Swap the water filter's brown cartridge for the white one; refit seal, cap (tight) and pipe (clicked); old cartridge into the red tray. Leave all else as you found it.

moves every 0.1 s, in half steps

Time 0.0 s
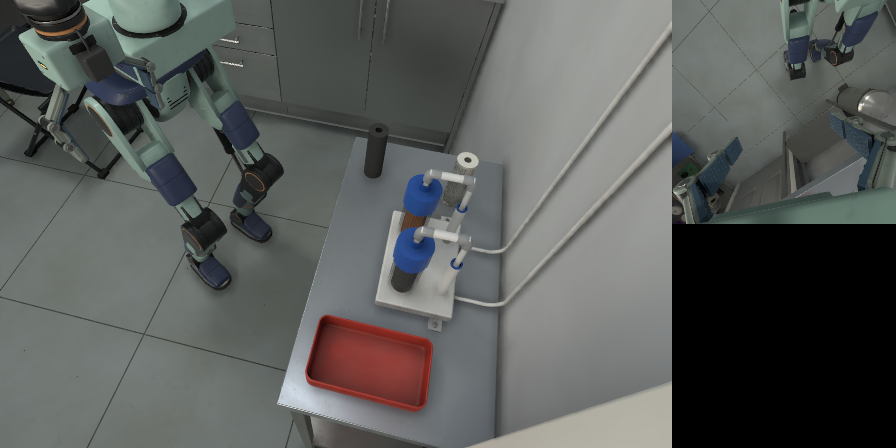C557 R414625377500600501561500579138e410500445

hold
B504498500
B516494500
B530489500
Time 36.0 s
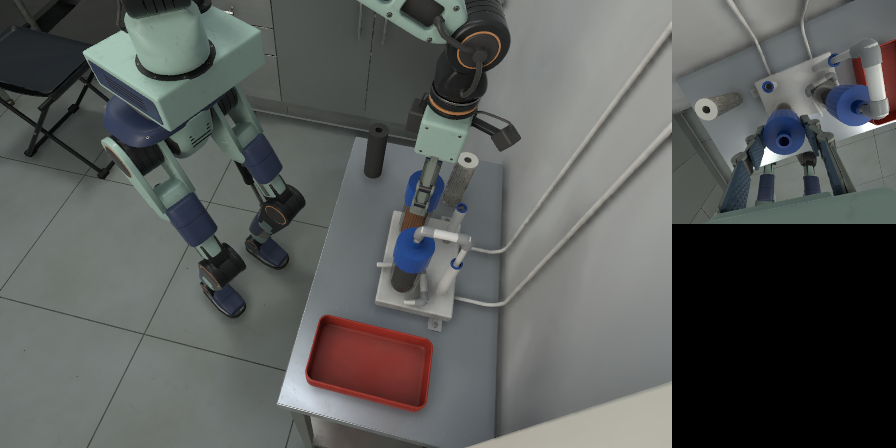C557 R538637355500600500467500406058e459530367

hold
hold
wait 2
R498500501
hold
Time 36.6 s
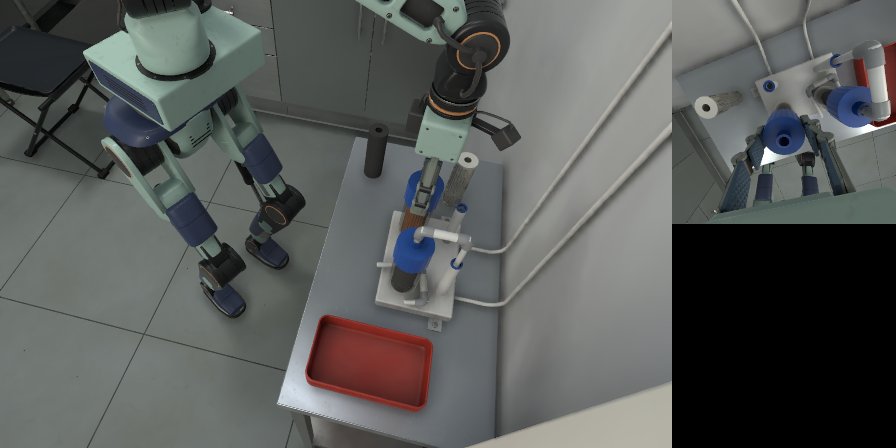C557 R538637355500600500467500405058e459531367

R499500503
hold
hold
R500486500
R500470500
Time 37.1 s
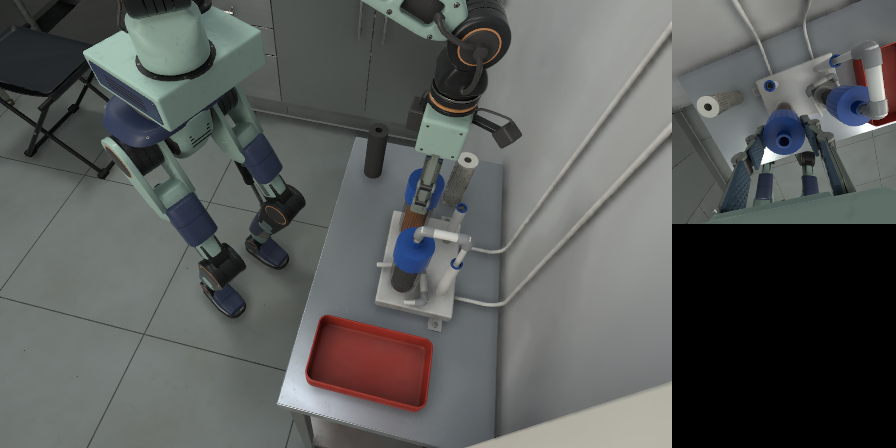C557 R538635356500600500467500405058e459530367

R499448503
R501434504e483482511
R504444517e489484512
R507468532501498502500
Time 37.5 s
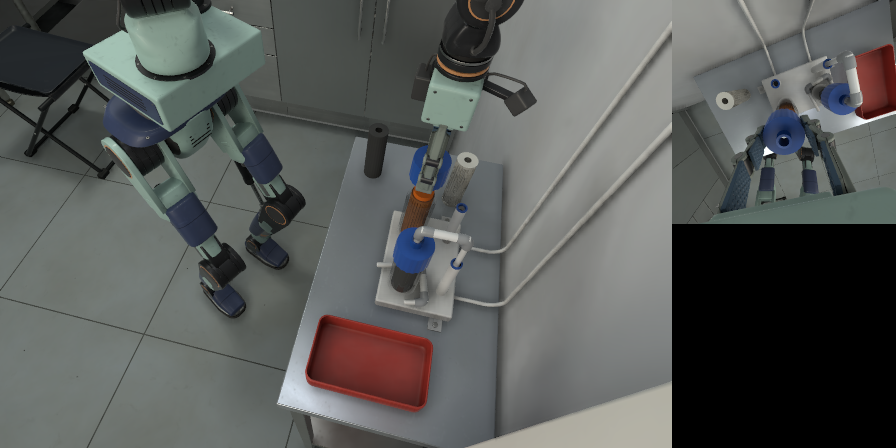C557 R539624358500600500467500405058e456526370

R512502554
R515530569500498500500
R517548580
R518556582500498500500
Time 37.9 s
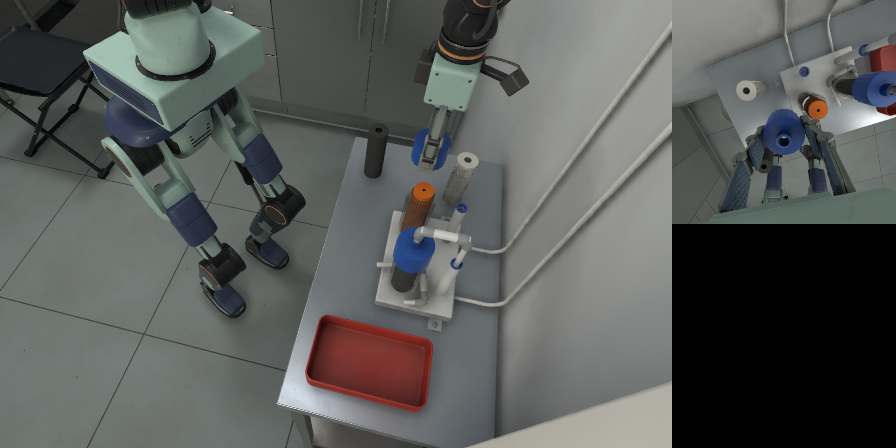C557 R542631374500600500469500405058e461525373

R518568577502498499500
R517574568501498497500
R513584559502496499500
R511590548
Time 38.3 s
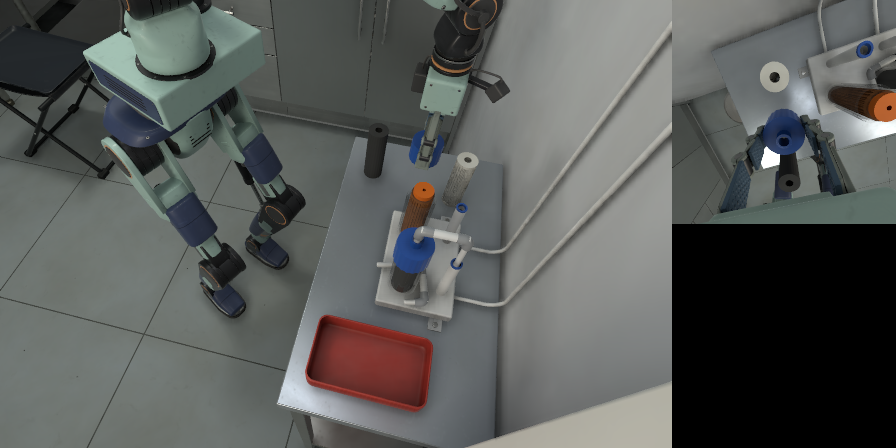C557 R545648388499600500471500404058e471530375

R508596533500498500500
R504590521499498498500
R501574512
R499552503
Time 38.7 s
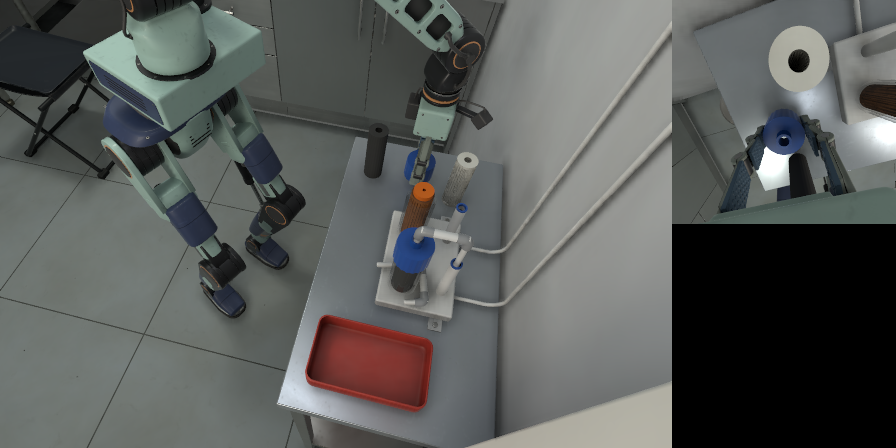C557 R546666392500600500472500404058e480539375

R500534500
R499522498
R500512500
hold
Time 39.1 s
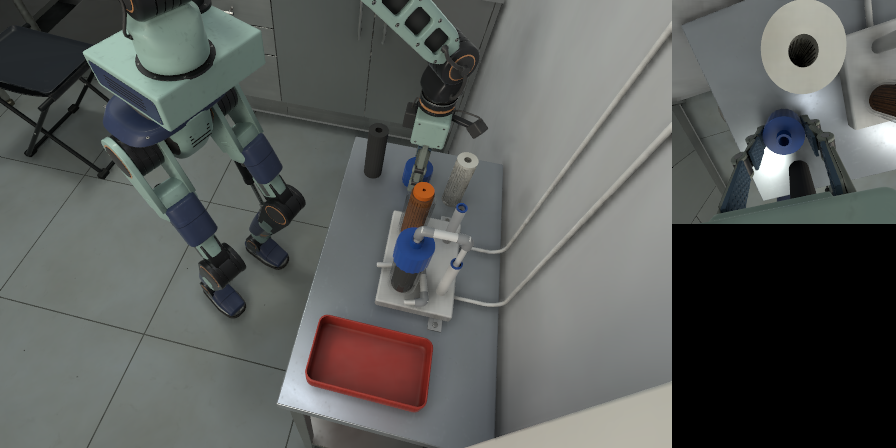C557 R546670392500600500472500404058e482542374

hold
R500502500500500500514
hold
hold
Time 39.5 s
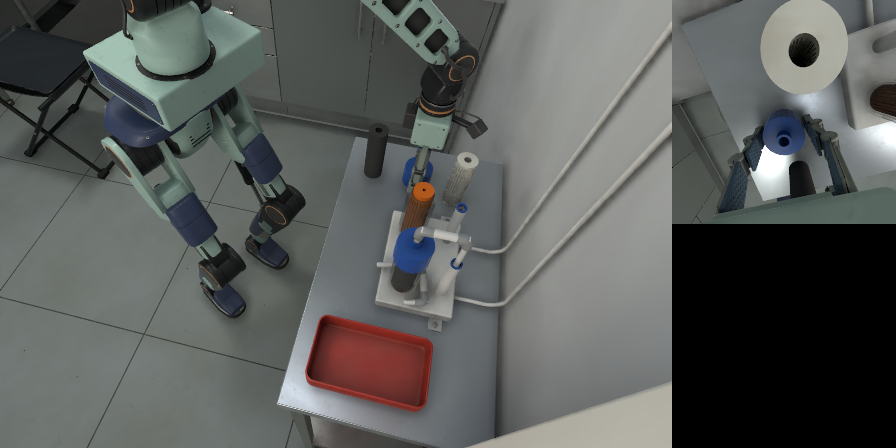C557 R546670392500600500472500404070e482542374

hold
R500500500
hold
R500492500
R500478500
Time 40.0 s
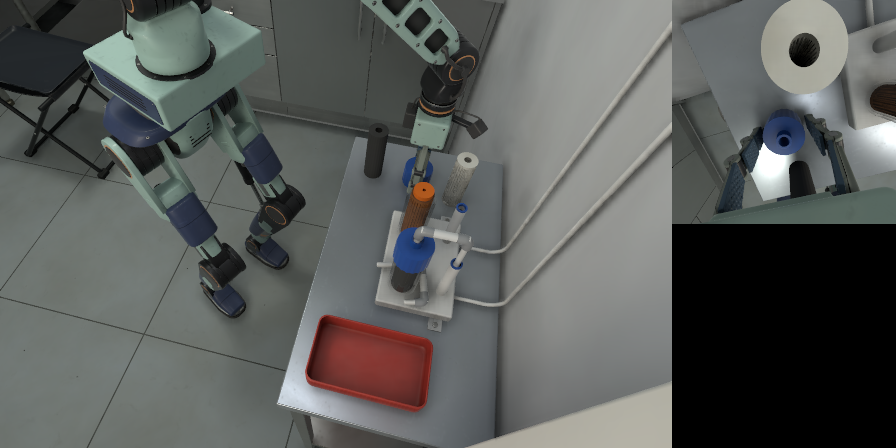C557 R546670392500600500472500404072e482542374

R500458500
R500438500
R500438500500506500500
R500450500502514499500
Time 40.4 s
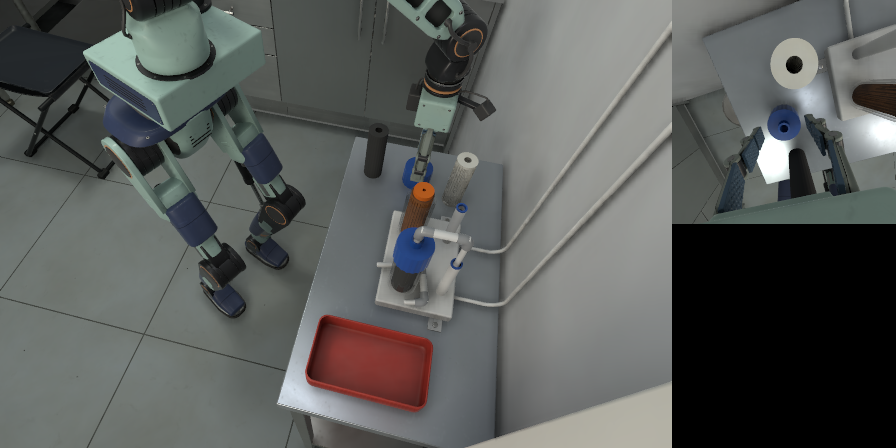C557 R546658392501600500470500404072e477536376

R500456500501536497500
R502446499501564494500
R496438498503584493500
R488438489504596495500
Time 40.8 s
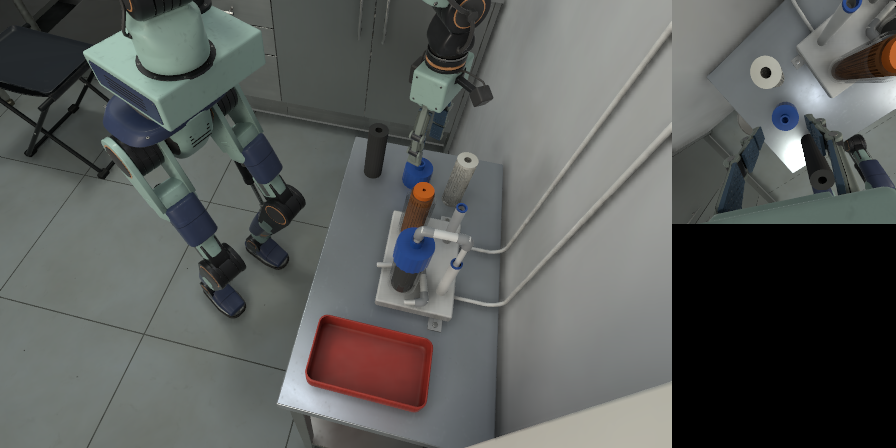C557 R546646392505600500432503426072e472526382

R477446479506598494500
R464460468507600493500
R451472458509602492500
R443480451509602492500
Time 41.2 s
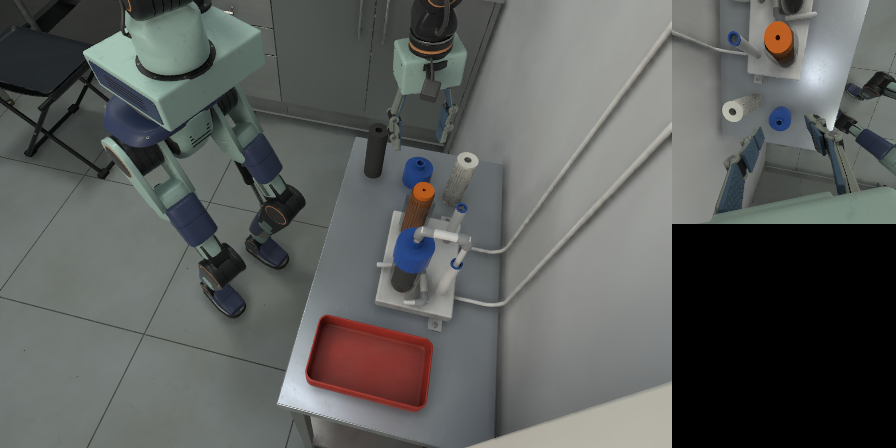C557 R538637385510599499401510495072e461515390

R442484450512600492500
R440486446513600491500
R439492437515600490500
R442502428517598489500
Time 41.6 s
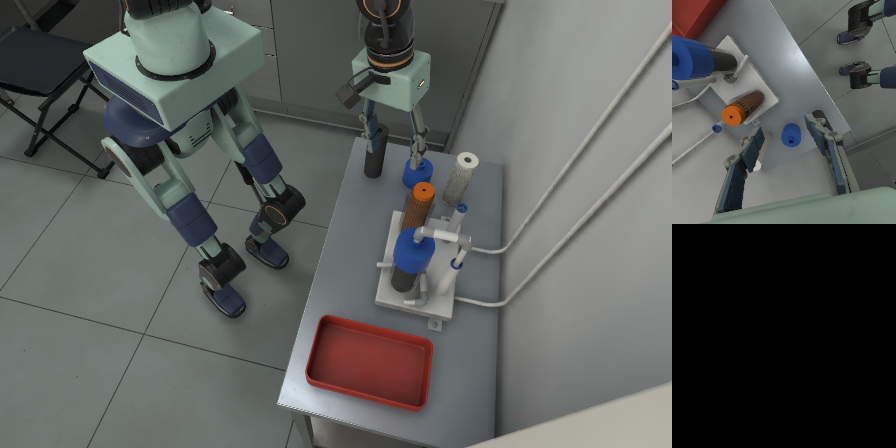C557 R525634373517599498426514566072e450508396

R450518418515586490500
R460532411513568491500
R471544409512554489500
R479552408511548488500
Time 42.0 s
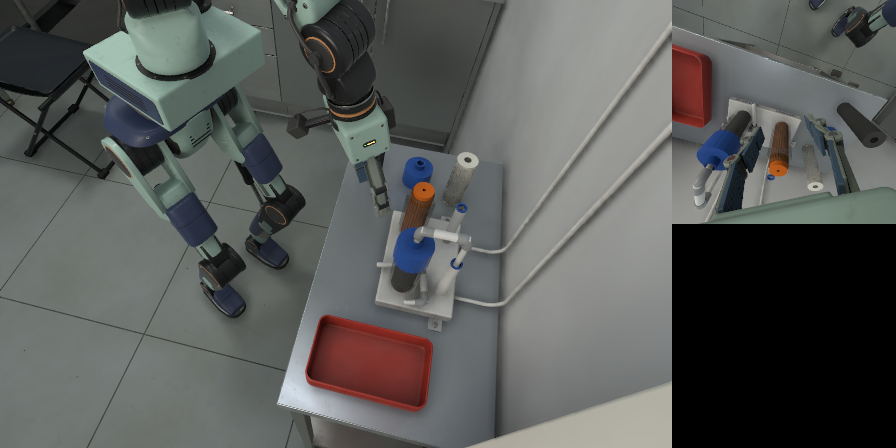C557 R516641355524597498473508596072e447510389

R488560417509544489500
R500566435509540489500
R508560454508532490500
R507546471506522494500
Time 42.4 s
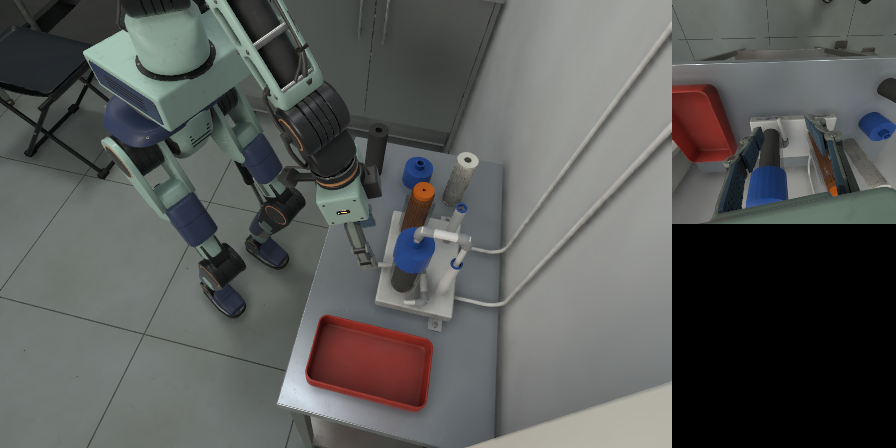C557 R515654340531595498504501600072e448520374

R506524487501510497500
hold
R501500502499500498500
hold
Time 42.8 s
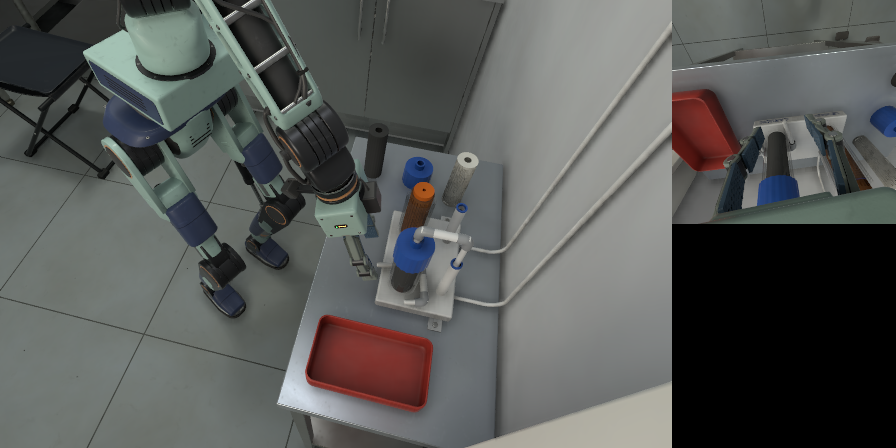C557 R516657338532595497509500600072e449522372

R500500500500500500500
hold
hold
hold
R504508499500498500460
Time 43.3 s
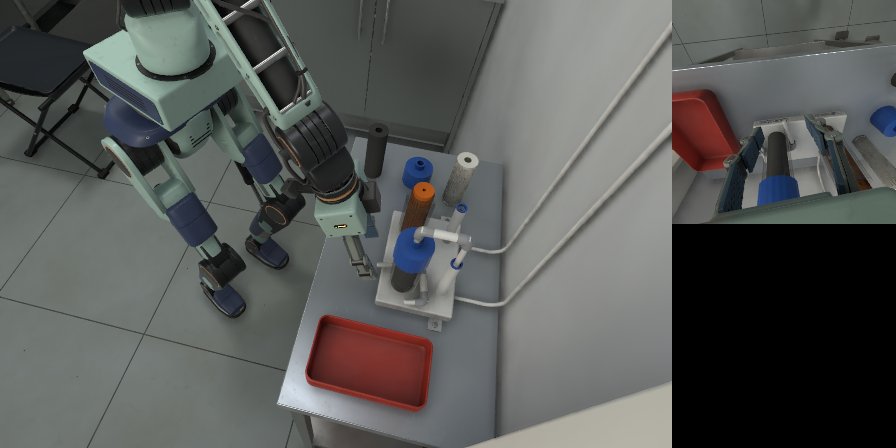C557 R516657338532595497509500600072e449522372

R510518501500496500460
R513528498500496500460
R515530497500494500462
R513526498
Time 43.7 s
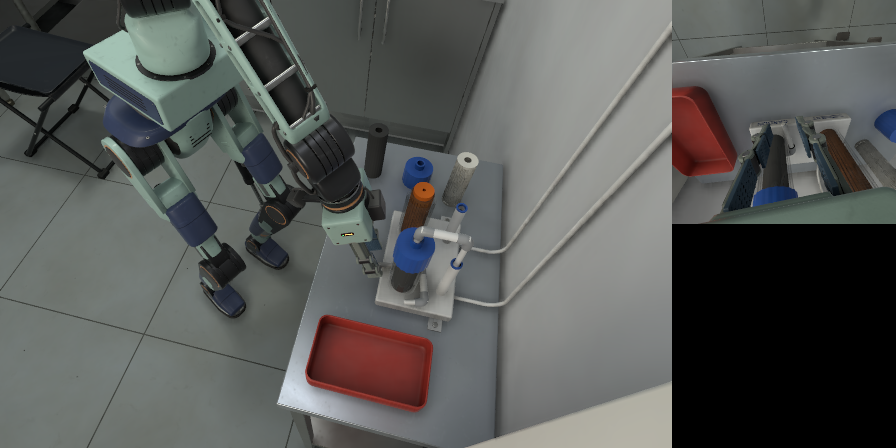C557 R518663338532595498505500600036e452526368

R509520499
R504516499
R504514499
hold
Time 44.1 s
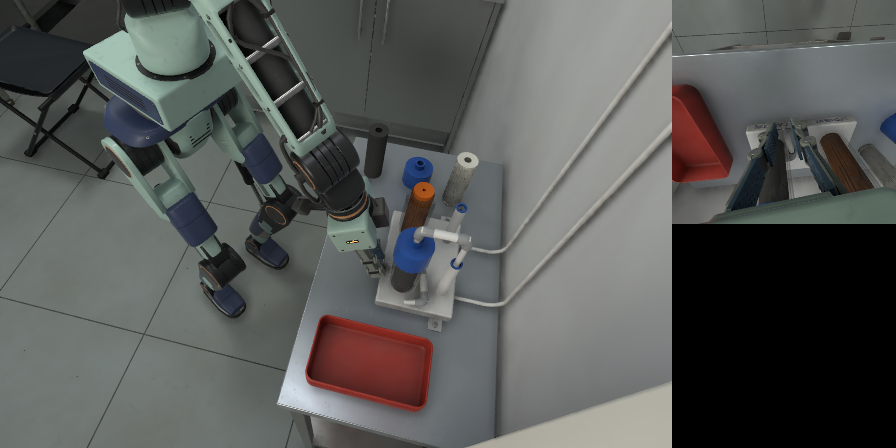C557 R520666338532595498505500600024e454529366

hold
hold
R500500500500500500476
hold
hold
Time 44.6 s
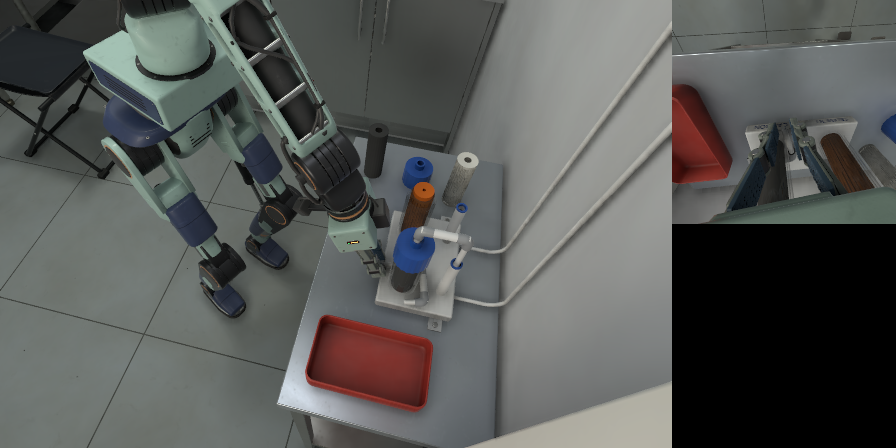C557 R520667338532595498505500600018e454529366

hold
hold
hold
hold
hold
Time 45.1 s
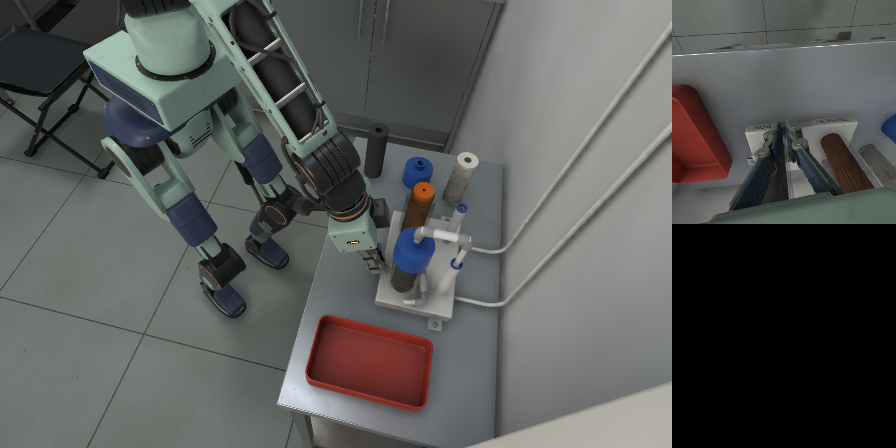C557 R520667338532595498505500600008e454529366

R497498499500492500500
R496494498500484500500
R494492494500476500500
R494494492500472500500
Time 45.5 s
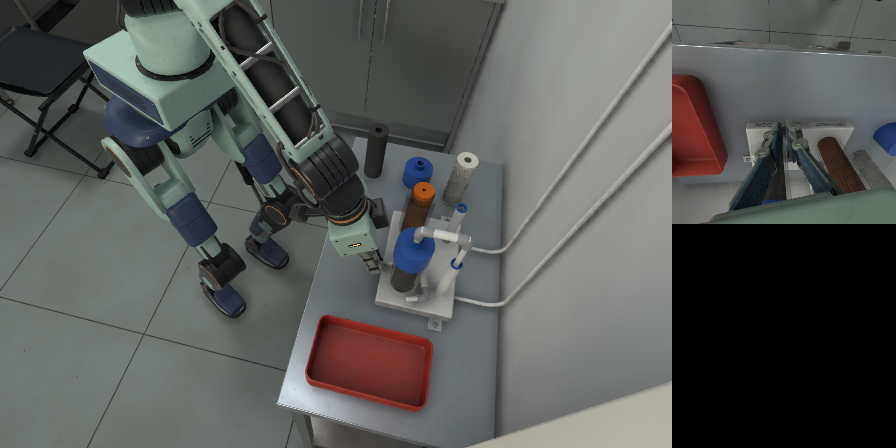C557 R519665337532595503491500600008e451530364

R495494489500466500500
R493496486500464500500
R494498484500464500500
R496498483500464500500
